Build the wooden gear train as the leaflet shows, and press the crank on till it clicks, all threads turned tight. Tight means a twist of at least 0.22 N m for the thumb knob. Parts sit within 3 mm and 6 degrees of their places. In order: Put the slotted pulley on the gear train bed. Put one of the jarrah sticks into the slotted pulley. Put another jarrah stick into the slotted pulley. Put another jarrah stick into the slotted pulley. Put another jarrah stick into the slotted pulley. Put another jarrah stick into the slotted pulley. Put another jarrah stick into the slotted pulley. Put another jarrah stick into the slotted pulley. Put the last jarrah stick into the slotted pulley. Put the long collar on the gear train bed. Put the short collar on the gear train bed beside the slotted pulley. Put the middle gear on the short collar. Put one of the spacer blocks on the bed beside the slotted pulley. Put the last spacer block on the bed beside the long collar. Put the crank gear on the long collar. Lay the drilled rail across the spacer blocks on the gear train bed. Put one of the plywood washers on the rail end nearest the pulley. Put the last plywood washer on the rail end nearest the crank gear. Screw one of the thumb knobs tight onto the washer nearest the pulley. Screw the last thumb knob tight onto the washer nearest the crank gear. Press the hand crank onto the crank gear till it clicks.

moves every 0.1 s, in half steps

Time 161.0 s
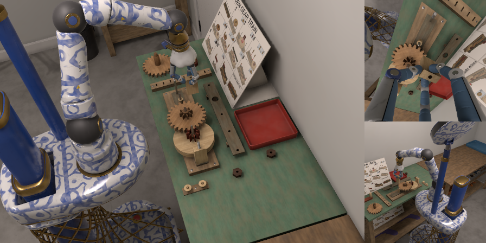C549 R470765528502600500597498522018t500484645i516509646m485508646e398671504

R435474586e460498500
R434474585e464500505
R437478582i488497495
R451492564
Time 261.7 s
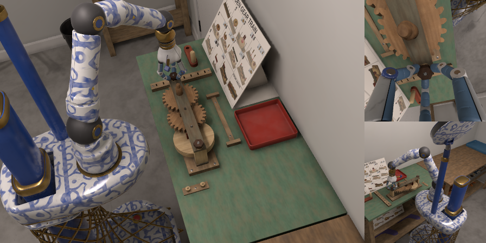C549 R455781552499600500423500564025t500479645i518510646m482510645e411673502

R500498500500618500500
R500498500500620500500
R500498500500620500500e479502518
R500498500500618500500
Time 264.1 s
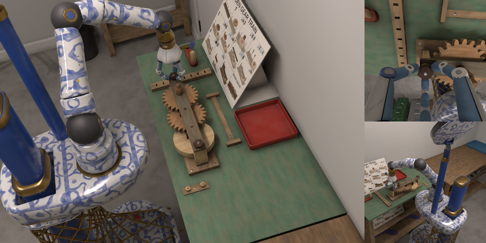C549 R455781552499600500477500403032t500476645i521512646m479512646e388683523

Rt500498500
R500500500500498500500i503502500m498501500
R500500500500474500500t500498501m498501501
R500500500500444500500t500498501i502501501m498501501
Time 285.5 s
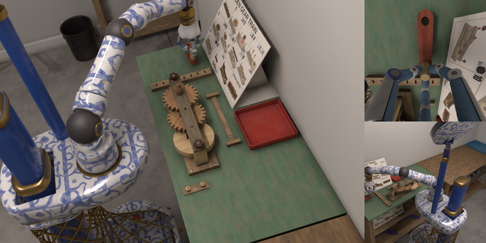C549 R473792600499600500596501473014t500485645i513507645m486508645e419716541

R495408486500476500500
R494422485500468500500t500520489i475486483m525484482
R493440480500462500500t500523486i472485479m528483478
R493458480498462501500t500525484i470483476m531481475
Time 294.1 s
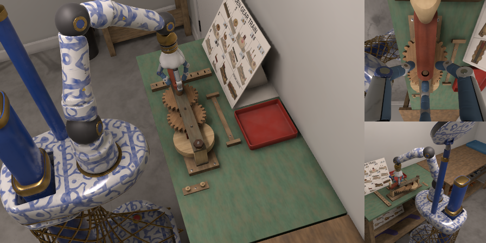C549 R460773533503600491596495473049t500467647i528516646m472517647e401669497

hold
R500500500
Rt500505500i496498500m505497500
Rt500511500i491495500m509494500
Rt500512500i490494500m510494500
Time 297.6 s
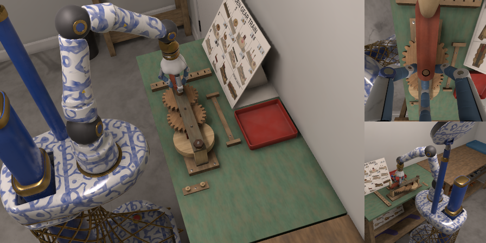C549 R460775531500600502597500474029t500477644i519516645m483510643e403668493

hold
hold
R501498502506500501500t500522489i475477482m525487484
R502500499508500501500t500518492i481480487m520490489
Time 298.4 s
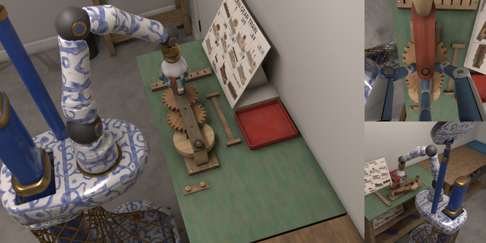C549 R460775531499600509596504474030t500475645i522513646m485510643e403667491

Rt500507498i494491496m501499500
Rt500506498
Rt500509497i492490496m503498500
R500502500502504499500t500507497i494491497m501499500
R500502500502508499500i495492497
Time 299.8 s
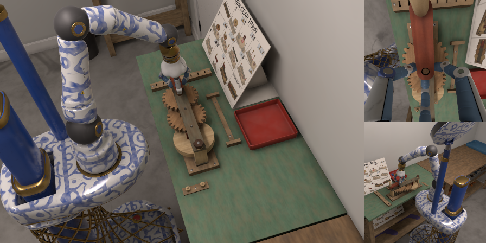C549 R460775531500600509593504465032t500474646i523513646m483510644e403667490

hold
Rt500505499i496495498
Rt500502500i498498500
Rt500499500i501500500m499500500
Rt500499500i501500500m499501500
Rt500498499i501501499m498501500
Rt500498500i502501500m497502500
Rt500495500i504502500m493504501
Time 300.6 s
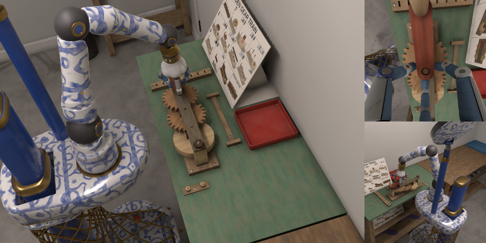C549 R460775531500600509593504464037t500471646i525514646m481511644e403667490

Rt500495501i504502501m492505502
Rm492504502
Rm495503501
Rm497502501
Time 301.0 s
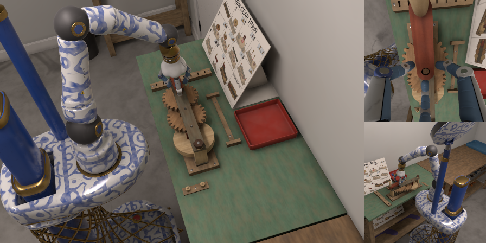C549 R460775531500600509593504464049t500467646i529516647m473516646e403667490

hold
hold
R500474497m499500500
R499444498
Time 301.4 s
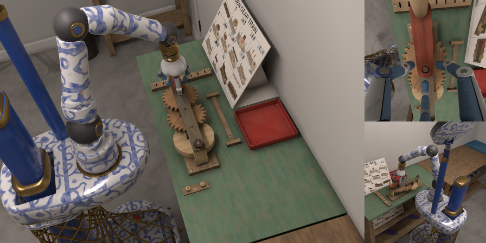C549 R460772530500600509593503464050t500467647i529516647m471517647e402666489

R486420495
R470414493t500497500i502502500m498501500
R446424488t500492500i507505500m493504500
R430440483t500491500i508505500m492505500
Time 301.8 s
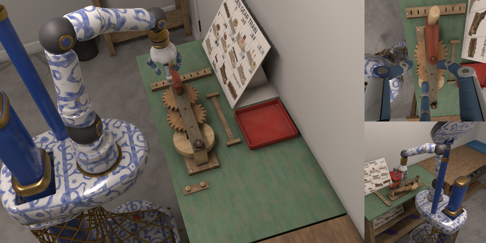C549 R452756529500600509593503464060t500461647i533519647m467519647e397663474

R434458482
R449470486m497502500
R471484494
hold
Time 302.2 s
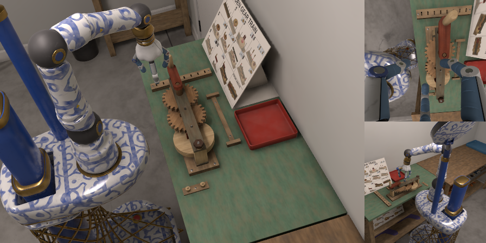C549 R443750526500600509593503465069t500457647i537522647m463521647e393663461

hold
R500500500
hold
hold
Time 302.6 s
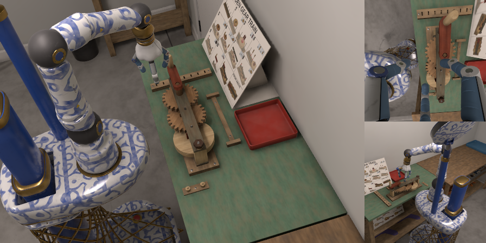C549 R443750526500600509593503465069t500457647i537522647m463521647e393663462

hold
hold
hold
hold
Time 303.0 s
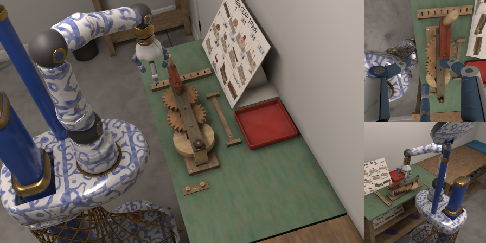C549 R443750526500600509593503465069t500457647i537522647m463521647e393663462

done
